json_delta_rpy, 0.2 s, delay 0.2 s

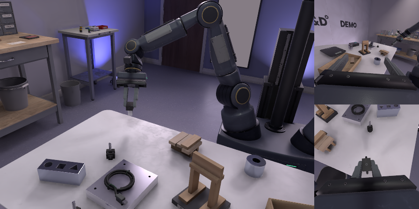R 311 -557 94, 57 19 -80, 30 -95 -1, 25. L 386 175 185, 45 -89 -7, -89 -45 0, 110. Base. Camera 1050 -164 493, -84 -32 -43, -37 93 3

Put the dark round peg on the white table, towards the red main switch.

{"right": {"position": {"x": -7.0, "y": -36.7, "z": -6.4}, "rotation": {"roll": 0.5, "pitch": 0.1, "yaw": -7.8}, "grip": 0.17}}
